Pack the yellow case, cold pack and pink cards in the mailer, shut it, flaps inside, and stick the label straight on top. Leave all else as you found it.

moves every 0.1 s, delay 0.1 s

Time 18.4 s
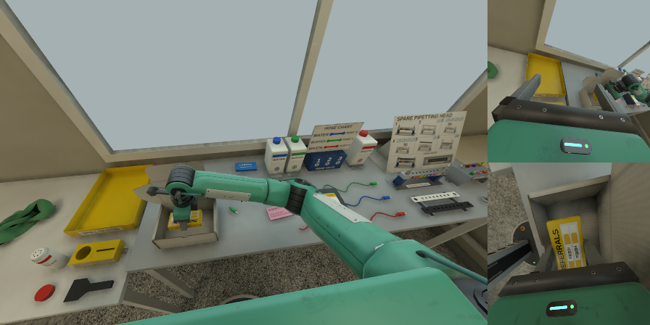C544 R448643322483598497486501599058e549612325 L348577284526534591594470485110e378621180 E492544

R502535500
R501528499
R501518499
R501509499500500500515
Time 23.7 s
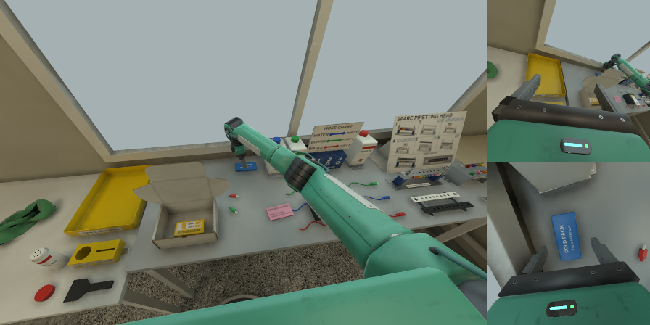C544 R503649409522597502508500400087e550594334 L348577284526534591594470485110e378621180 E492544

R508527501
R507522501
R505514500500500500500
R504508499
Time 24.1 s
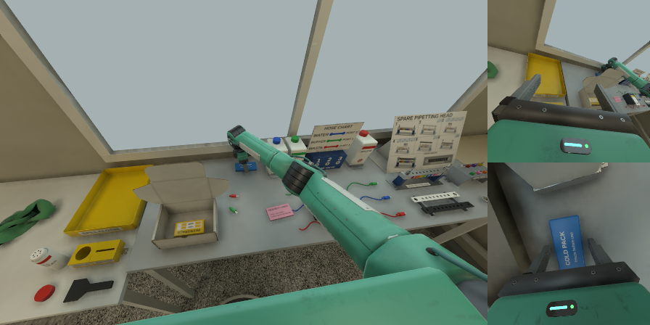C544 R506660410523597502508500400076e549597333 L348577284526534591594470485110e378621180 E492544

R502503498
R502501498500500500497
R502499499
R502499499500500500478
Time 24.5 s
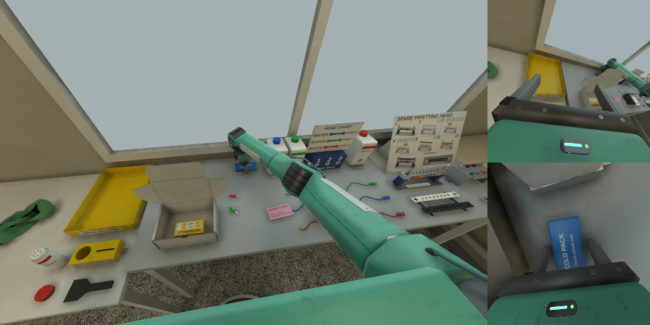C544 R506661410523597502508500400073e549598333 L348577284526534591594470485110e378621180 E492544

R501499499
hold
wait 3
R501495499500500500492
R501490499
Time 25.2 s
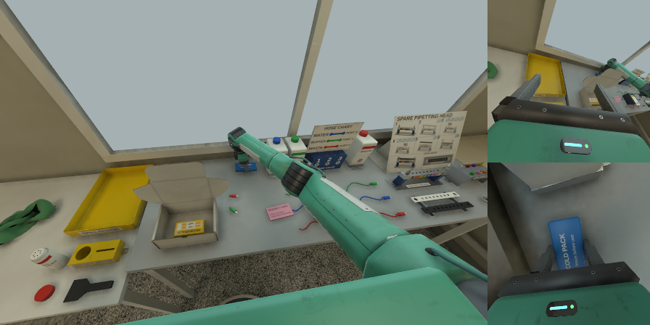C544 R506661410523597502508500400058e548598333 L348577284526534591594470485110e378621180 E492544

R501481499500498501500
R502475498499494501500
R502476496497486502500
R501482495495477503500
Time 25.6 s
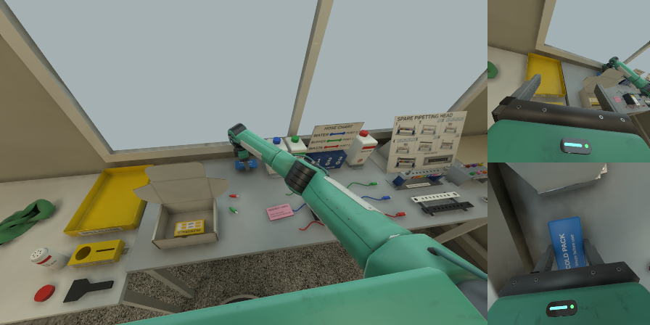C544 R506655410522597502512500401058e552596334 L348577284526534591594470484110e378621180 E492544

R502490492494468504500
R503496488493461505500
R504499483493459506500
R504499479494459506500e526511495
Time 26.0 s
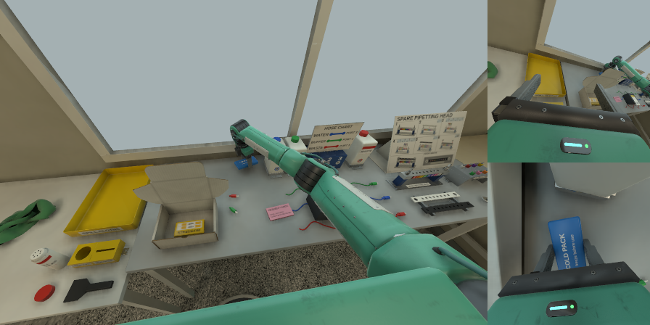C544 R507650407516599502554493416058e560597334 L348577284526534591594470485110e378621180 E492544

R504499473495458506500
R504498467496458506500
R505497460497458505500
R506496453497458506500
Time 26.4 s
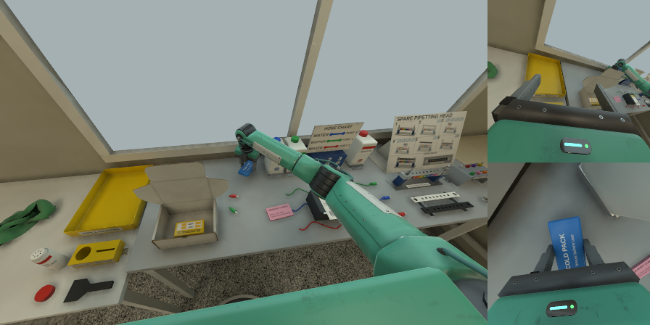C544 R508651396507600501593494464058e574602331 L348577284526534591594470484110e378621180 E492544

R505495446498458506500
R504493441499459506500
R502491438500460506500
R500489436500461506500
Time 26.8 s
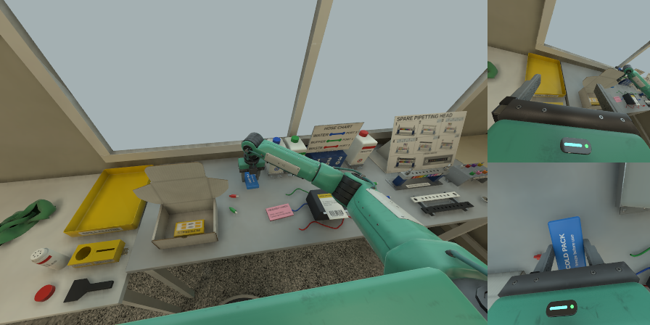C544 R510649374498600501597501525058e592605326 L348577284526534591594470484110e377621180 E492544

R496486436501463505500
R491483437502465505500
R484481440502466505500
R477479444502468505500
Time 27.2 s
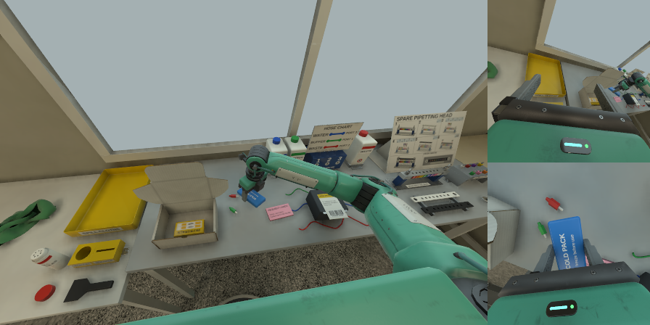C544 R508644348491600500569506572058e602606321 L348577284526534591594470484110e377621180 E492544

R466479451503470505500e477505508
R457482458503473505500e463505512
R447486468503476505500
R442490477503479504500
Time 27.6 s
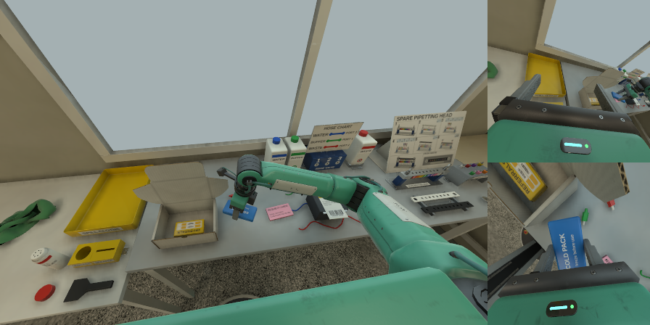C544 R494637327485599498530506595058e594607325 L348577284526534591594470485110e377621181 E492544

R438494486503482504500
R438496491503484504500
R440498495503486503500
R445499498503488503500
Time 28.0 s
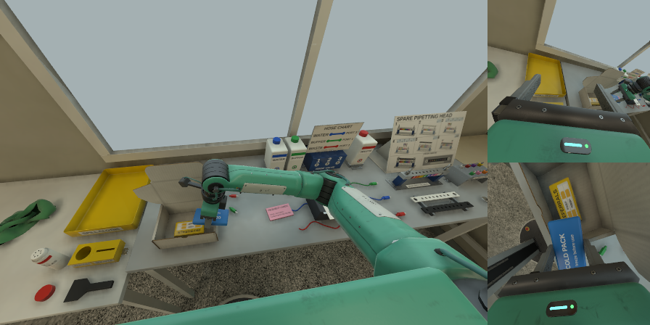C544 R469634320481598497501503600058e570606330 L348578284525534591594470485110e378621180 E492544

R458499500502491503500
R474499500501494502500
R489499500
R498499500
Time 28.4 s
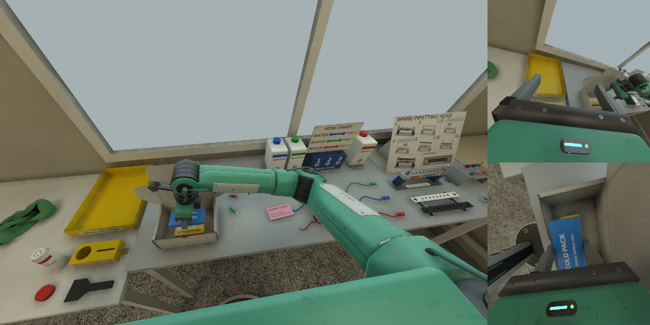C544 R450634320479598497487500599058e554603331 L348578284526534591594470485110e378621180 E492544

hold
hold
R499503501
R498508502
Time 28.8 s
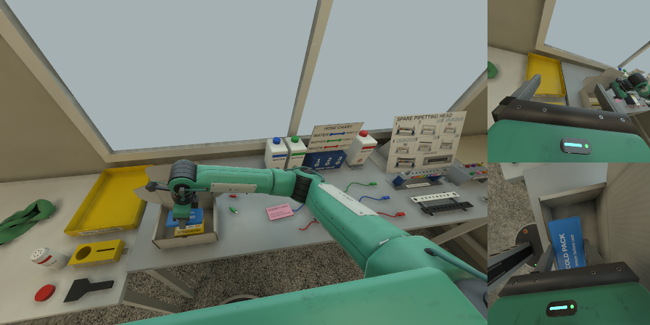C544 R449634320478598497486500599058e552603331 L348577284525534591594470485110e378621180 E492544

R497516504
R497524504501501501500
R499531503e501516491
R501533502
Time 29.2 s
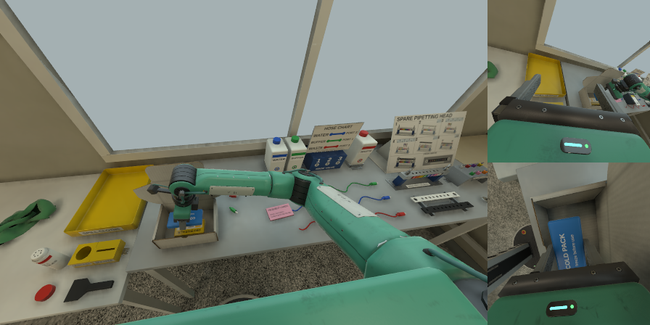C544 R447641322478597497487500599058e552606330 L348577284526534591594470485110e378621180 E492544

R501528500500500500500
R501521500
R501513499
R501507499500500500514
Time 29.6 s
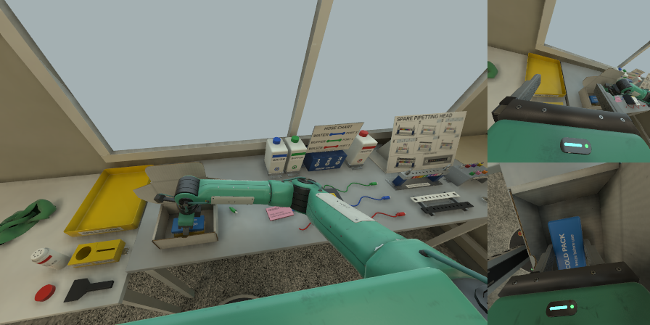C544 R447654322478597497487500599058e553611326 L348577284526534591594470485110e378621180 E492544

R501501499
hold
hold
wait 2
R501492499
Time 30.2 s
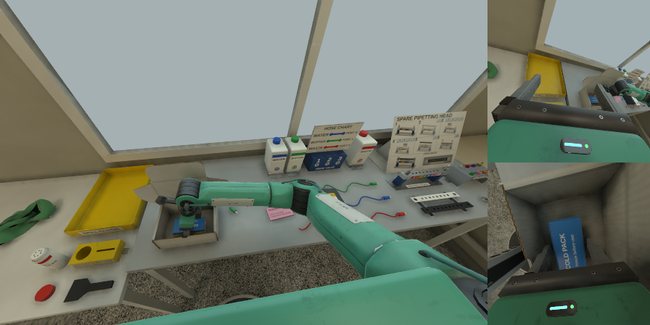C544 R447656323478597497487500599072e553612326 L348578284526534591594470485110e378621180 E492544

R501483499
R503471498
R507463497
R519464496500499502500
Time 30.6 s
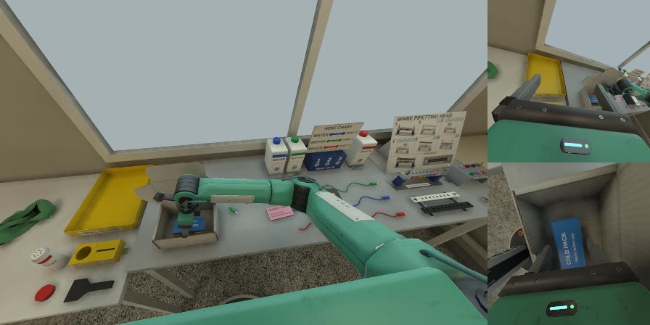C544 R447649322478597498487500599072e553609328 L348578284526534591594470485110e378621180 E492544

R533471496499499503504
R550482497499499504500e549502500
R561490497499499504506e563506495
R566497499499498505500
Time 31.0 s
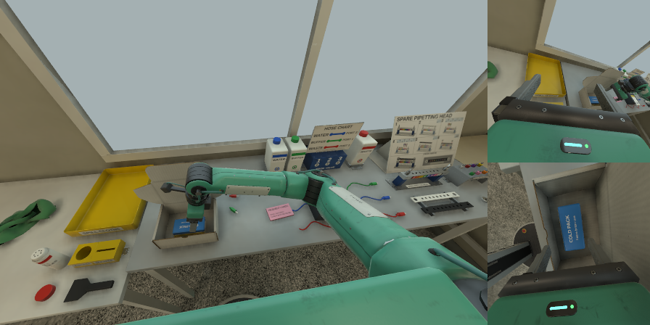C544 R460637321474596497486500599076e566606330 L348578284526534591594470484110e378621180 E492544

R566501502498498506503
R565504507498498507500
R564507512499498507500
R563509515499497507500
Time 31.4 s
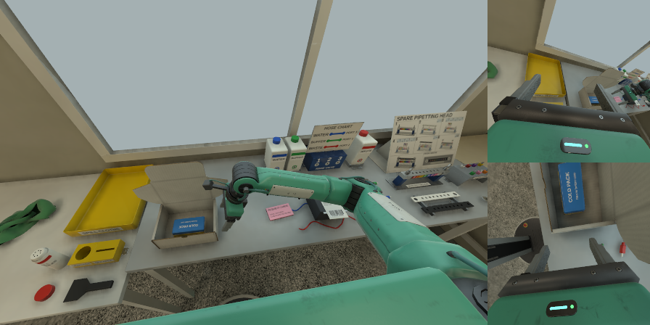C544 R487637322465594494483500599081e598607323 L348577284526534591594470484110e377621180 E492544

R563510517499497506505
R563509519499498506500
R562509520499499506500
R562510520499498506500
